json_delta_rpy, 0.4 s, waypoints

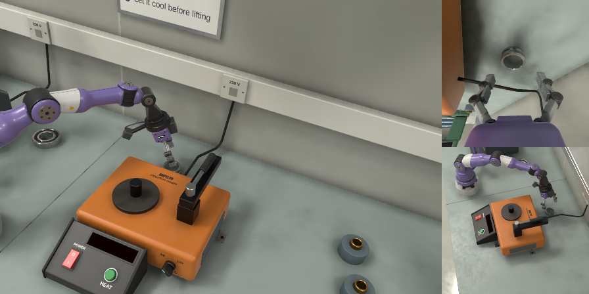R 521 77 60, 33 -9 -94, 24 97 0, 74. Camera 228 -718 777, 39 68 -62, 91 -40 12

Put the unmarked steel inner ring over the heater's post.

{"arm": {"position": {"x": -1.0, "y": -3.9, "z": -42.0}, "rotation": {"roll": -0.1, "pitch": -1.8, "yaw": 0.0}}}
